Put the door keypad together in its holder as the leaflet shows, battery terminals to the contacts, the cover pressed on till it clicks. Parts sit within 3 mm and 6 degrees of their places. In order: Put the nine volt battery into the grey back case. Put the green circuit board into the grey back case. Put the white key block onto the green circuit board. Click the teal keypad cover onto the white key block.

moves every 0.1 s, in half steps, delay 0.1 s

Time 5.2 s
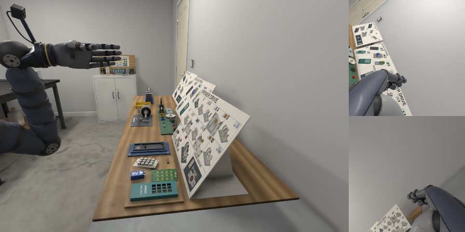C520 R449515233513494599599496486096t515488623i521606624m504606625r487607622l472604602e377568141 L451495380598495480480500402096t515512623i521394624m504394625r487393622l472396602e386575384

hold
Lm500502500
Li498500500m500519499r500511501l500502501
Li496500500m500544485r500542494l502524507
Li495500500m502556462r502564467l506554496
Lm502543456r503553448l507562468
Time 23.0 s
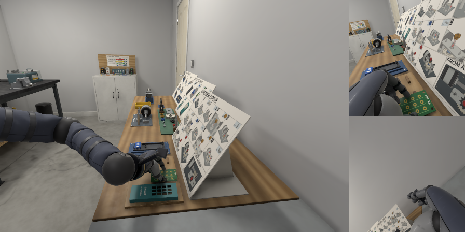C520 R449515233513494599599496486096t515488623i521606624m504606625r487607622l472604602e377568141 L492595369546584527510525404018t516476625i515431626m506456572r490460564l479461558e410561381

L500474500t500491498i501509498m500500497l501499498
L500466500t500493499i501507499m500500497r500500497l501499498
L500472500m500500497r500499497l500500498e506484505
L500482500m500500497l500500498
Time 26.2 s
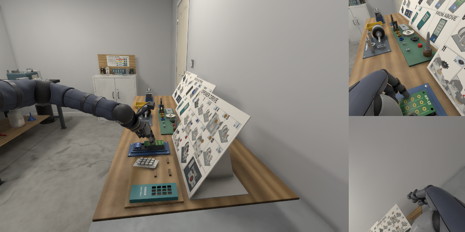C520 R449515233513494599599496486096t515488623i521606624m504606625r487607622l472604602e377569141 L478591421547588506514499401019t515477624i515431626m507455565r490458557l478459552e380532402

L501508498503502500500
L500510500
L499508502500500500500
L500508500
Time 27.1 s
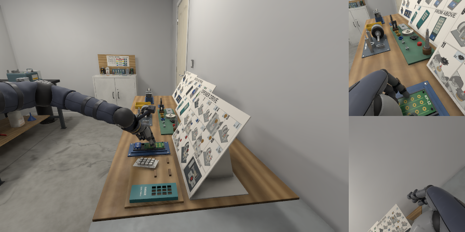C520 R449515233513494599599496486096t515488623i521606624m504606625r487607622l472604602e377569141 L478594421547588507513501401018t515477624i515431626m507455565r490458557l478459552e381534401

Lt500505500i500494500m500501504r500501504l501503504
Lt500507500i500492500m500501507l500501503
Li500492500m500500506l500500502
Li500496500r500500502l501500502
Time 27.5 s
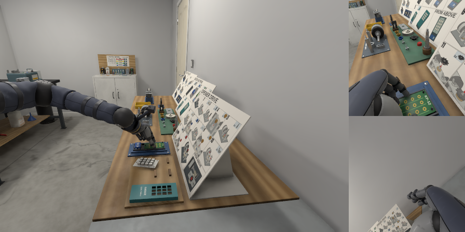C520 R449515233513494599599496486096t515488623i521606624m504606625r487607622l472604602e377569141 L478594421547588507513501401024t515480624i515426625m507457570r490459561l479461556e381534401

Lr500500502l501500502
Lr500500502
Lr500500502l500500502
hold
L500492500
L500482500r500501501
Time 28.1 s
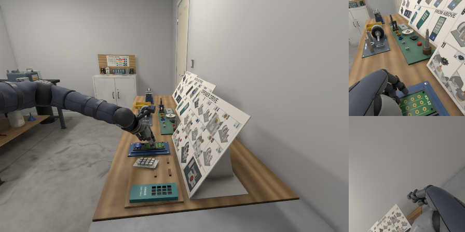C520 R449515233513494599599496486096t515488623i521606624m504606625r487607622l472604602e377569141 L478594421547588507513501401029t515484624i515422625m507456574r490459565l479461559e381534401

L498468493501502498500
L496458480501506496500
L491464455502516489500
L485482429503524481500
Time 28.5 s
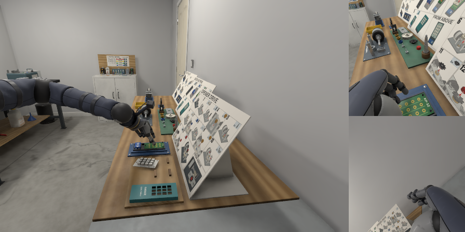C520 R449515234513494599599496486096t515488623i521606624m504606625r487607622l472604602e377569141 L478587419548587506511501401029t515484624i515422625m507456574r490460566l479461560e379531402

L483496410503530476500
L482500402500534473500e473458500
L483504410497532476500
L487504427499526480500
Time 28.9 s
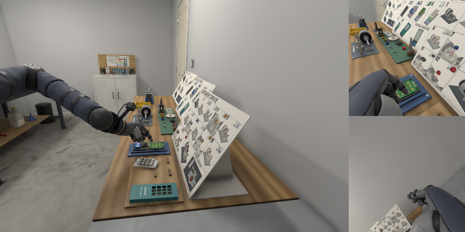C520 R449515233513494599599496486096t515488623i521606624m504606625r487607622l472604602e377569141 L475585400563578496490503401030t515484624i515422625m507456574r490460566l479461560e373520403

L491512452498516487500
L496518478498508493500
L499516492
hold
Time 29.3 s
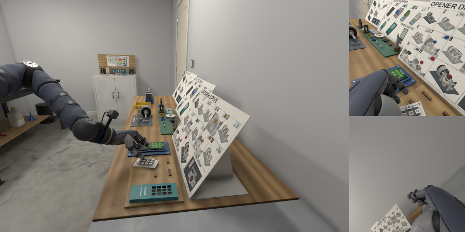C520 R449515233513494599599496486096t515488623i521606624m504606625r487607622l472604602e377569141 L474587388570571487477504403029t515484624i515422625m507456574r490460566l479461560e372518403

hold
hold
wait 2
L500508500
L500518500
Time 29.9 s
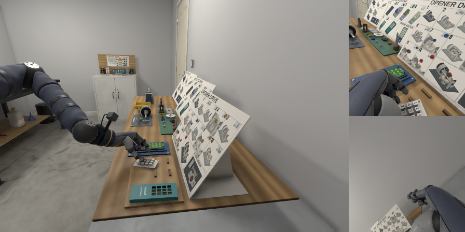C520 R449515233513494599599496486096t515488623i521606624m504606625r487607622l472604602e377569141 L474588388570570486477504403029t515484624i515422625m507456574r490460566l479461560e372519403

L500526500
L500528500500502500500
L499524502
L499518502
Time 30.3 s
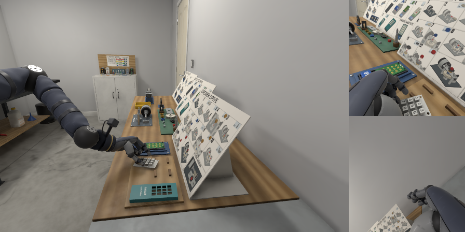C520 R449515233513494599599496486096t515488623i521606624m504606625r487607622l472604602e377569141 L474593388570570486476504403029t515484624i515422625m507456574r490460566l479461560e373522403

L500510500
hold
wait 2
Lt500495500i500505500
hold
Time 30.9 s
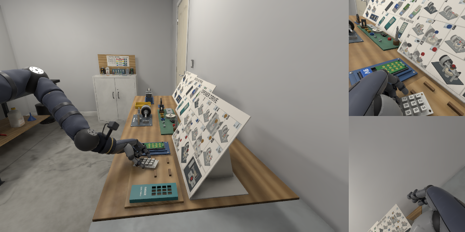C520 R449515233513494599599496486096t515488623i521606624m504606625r487607622l472604602e377569141 L474595388570570486476504403029t515484624i515422625m507456574r490460566l479461560e374523403

Li500505500
Lt500496500i500505500
Lt500497500i500505500
Lt500497500i500505500
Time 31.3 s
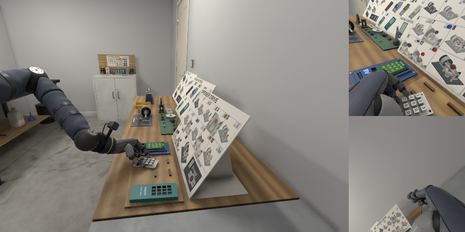C520 R449515233513494599599496486096t515488623i521606624m504606625r487607622l472604602e377569141 L474595388570570486476504403022t515479624i515428625m507456574r490460566l479461560e374523403

Lt499500500i500501500
Lt500493499i501507499m500500499r500500499l500499499
Lt501487497i502513496m500500497r500500497l501500497
Lt501483496i502517495
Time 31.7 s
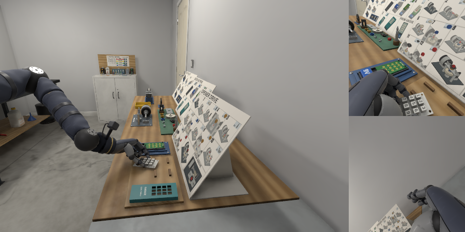C520 R449515233513494599599496486096t515488623i521606624m504606625r487607622l472604602e377569141 L474595388570570486476504403019t515478624i515430626m507456574r490460565l478461559e374523403

L500496500m500500497r500500497l501499497
L500490500t501483496i502518495m500500497r500500497l501499497
L500480500m500500497
L498470499m500500497r500500497l500500498
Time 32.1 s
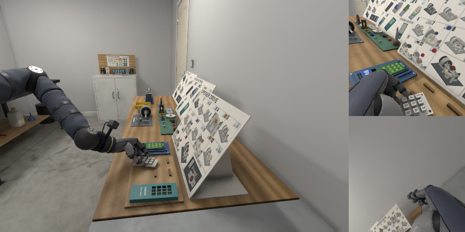C520 R449515233513494599599496486096t515488623i521606624m504606625r487607622l472604602e377569141 L474594388569571486476504403019t515477624i515430625m507456570r490460561l479460555e374522403

L498468499m500500497r500499497l500500498
L500476500
L500486500m500500497r500499497l500499498
hold
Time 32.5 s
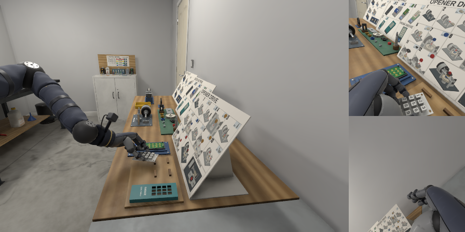C520 R449515233513494599599496486096t515488623i521606624m504606625r487607622l472604602e377569141 L474588388569571486476504403019t515477624i515430625m507456566r490459558l479460553e372519403

Lm500500497r500499498
hold
Lm500499498r500499499l500499499
L502500504500498500500
L504500511499496502500
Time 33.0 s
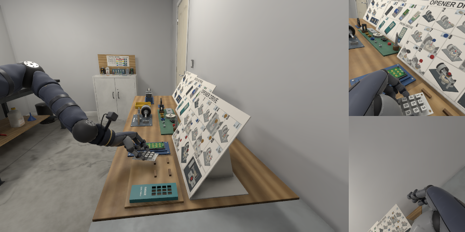C520 R449515233513494599599496486096t515488623i521606624m504606625r487607622l472604602e377569141 L474588388570570486476504403019t515477624i515430625m507456563r490458556l478459551e372518403

L505498525500490503500
L507498543502484504500
L510498562500480506500
L513496580499474507500
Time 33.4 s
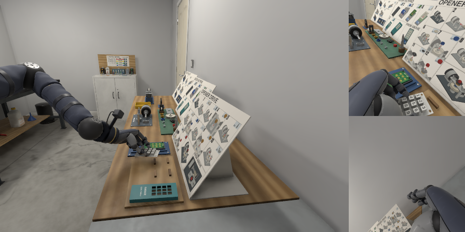C520 R449515233513494599599496486096t515488623i521606624m504606625r487607622l472604602e377569141 L475587396569572492485504401019t515477624i514430625m507455563r490458556l478458551e372519403

L513496586499470507500
L513496583499472507500
L512500569499476504500
L509506550500482503500
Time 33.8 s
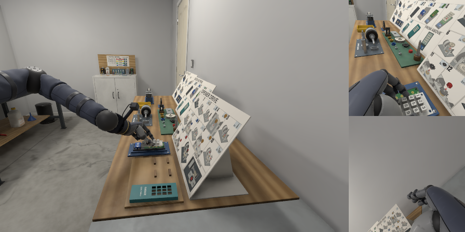C520 R449515233513494599599496486096t515488623i521606624m504606625r487607622l472604602e377569141 L478587415565576505506502400019t515477624i514430625m507455563r490458556l478458551e374523403

L505514531500488503500
L501518514
L500516503
hold
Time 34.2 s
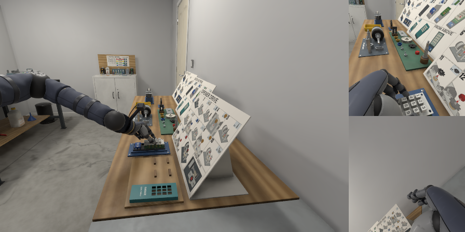C520 R449515233513494599599496486096t515488623i521606624m504606625r487607622l472604602e377569141 L478590421564577510513502401019t515477624i514430625m507455563r490458556l478458551e377527402

hold
hold
L500504500
L500510500
L500512500
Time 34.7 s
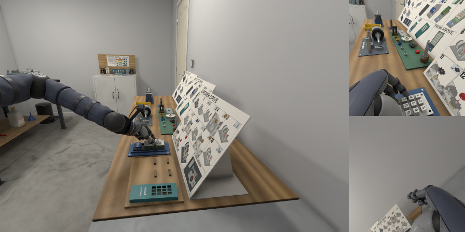C520 R449515233513494599599496486096t515488623i521606624m504606625r487607622l472604602e377569141 L478591421564577510513502401019t515477624i514430625m507455563r490458556l478458551e377528402

L500510500t499483496r499499500
L500506500
hold
hold
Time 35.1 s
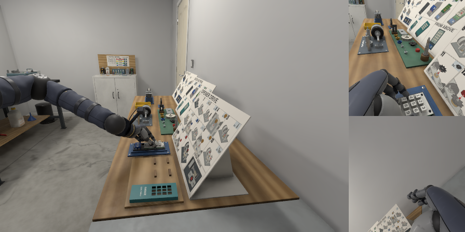C520 R449515233513494599599496486096t515488623i521606624m504606625r487607622l472604602e377569141 L478593421564577510513502401019t515477624i514430625m507455563r490457556l478458551e378529402

L500500500t500487497i502514497
Lt500496499i501505499
Lt500501500i500499500
Lt500503500i500498500
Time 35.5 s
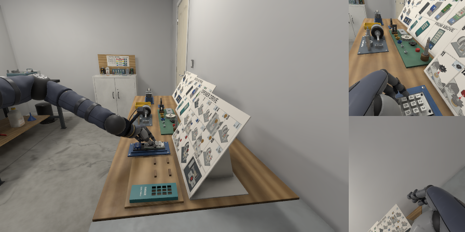C520 R449515233513494599599496486096t515488623i521606624m504606625r487607622l472604602e377569141 L479593421564577510513502401020t515477624i514430625m507455563r490457556l478458551e378529402

Lt500503500i500496500
Lt500504500i500495500
Lt500511500i500488500m500501505r500502503l500502504
Lt500515500i500485500m500501506r501503504l500501503
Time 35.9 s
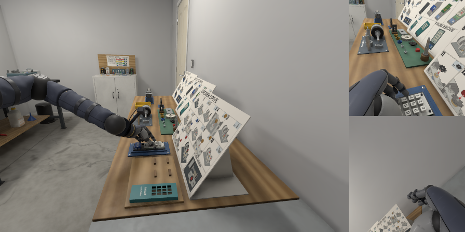C520 R449515233513494599599496486096t515488623i521606624m504606625r487607622l472604602e377569141 L479593421564577510513502401026t514481624i514425625m507455563r490457556l478458551e378529402

Lm499499507r500501505l501502506
Lm499500506r500501503l501500503
Lm500500505r500500502l500500503
Lm500501504r500500502l500500502
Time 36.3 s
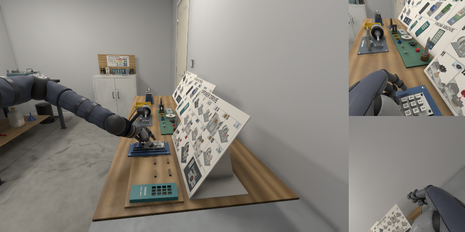C520 R449515233513494599599496486096t515488623i521606624m504606625r487607622l472604602e377569141 L479593421564577510513502401046t514495624i514412625m506456571r490459561l478460556e378529402

Lr500500502
Lr500500502
L500498500r500500502l501500501
L500490500r500500502
L500480497r500500502
